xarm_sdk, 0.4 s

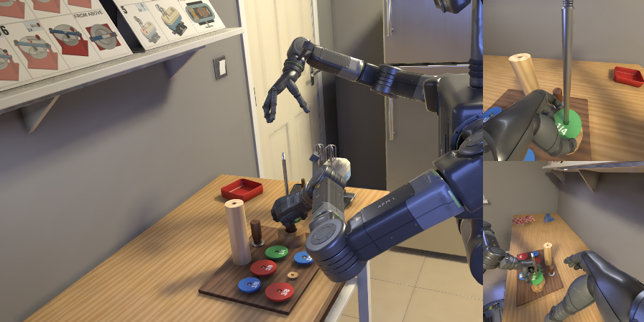R 478 -308 355, -29 41 -87, 81 58 0, 96, tips 15 -12 123, 21 106 124, 4 106 125, -13 107 122, -28 104 102. L 468 -128 94, 12 -55 -82, -97 -23 1, 39, tips 14 -10 124, 15 -83 125, 7 -45 63, -10 -43 56, -22 -42 51. Base. Camera 196 1092 751, 29 -89 -35, -96 -26 -12
right.set_servo_cartesian([477.5, -308.4, 355.0, 179.7, -30.0, 125.7])
right.set_gripper_position(850)
right.move_thumb(15.0, -12.1, 123.1)
right.move_index(21.1, 105.7, 124.2)
right.move_middle(4.0, 106.4, 125.3)
right.move_ring(-12.5, 106.7, 121.6)
right.move_little(-28.1, 104.4, 102.2)
left.set_servo_cartesian([467.9, -128.1, 94.4, 179.2, -34.5, -76.2])
left.set_gripper_position(345)
left.move_thumb(14.4, -9.9, 124.2)
left.move_index(15.1, -82.7, 125.0)
left.move_middle(6.7, -44.9, 62.6)
left.move_ring(-10.1, -42.9, 55.9)
left.move_little(-21.9, -41.7, 51.1)
base.move(0.0, 0.0, 0.0)

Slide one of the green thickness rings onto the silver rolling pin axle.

right.set_servo_cartesian([477.9, -308.7, 354.9, 179.7, -30.0, 125.7])
right.move_thumb(14.9, -12.0, 123.1)
right.move_middle(3.9, 106.3, 125.3)
right.move_ring(-12.6, 106.7, 121.6)
right.move_little(-28.1, 104.3, 102.2)
left.set_servo_cartesian([467.9, -127.8, 91.5, 178.9, -34.2, -75.9])
left.set_gripper_position(366)
left.move_thumb(14.6, -8.7, 124.2)
left.move_index(14.6, -85.5, 125.1)
left.move_middle(6.7, -45.0, 62.5)
left.move_ring(-10.2, -43.2, 55.7)
left.move_little(-21.5, -41.7, 51.1)
base.move(-0.1, -0.1, 0.0)
